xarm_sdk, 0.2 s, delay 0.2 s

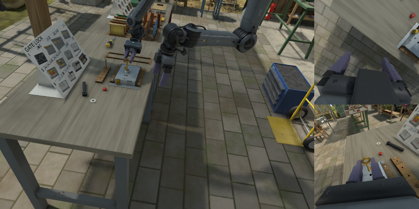R 520 -65 137, 48 76 -43, 84 -54 -1, 27. L 440 253 216, 18 0 -98, 0 -100 0, 94. Base. Camera 750 1040 761, -29 -71 -64, -95 30 10
right.set_servo_cartesian([520.5, -64.8, 137.0, -178.6, -64.8, 56.1])
right.set_gripper_position(244)
left.set_servo_cartesian([440.2, 252.6, 215.6, 179.9, -10.1, 0.0])
left.set_gripper_position(850)
base.move(0.0, 0.0, 0.0)

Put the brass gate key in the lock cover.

right.set_servo_cartesian([520.6, -65.9, 101.9, -178.1, -62.4, 55.3])
right.set_gripper_position(0)
left.set_servo_cartesian([440.0, 252.7, 215.5, 179.9, -10.1, 0.0])
base.move(0.1, 0.1, 0.0)
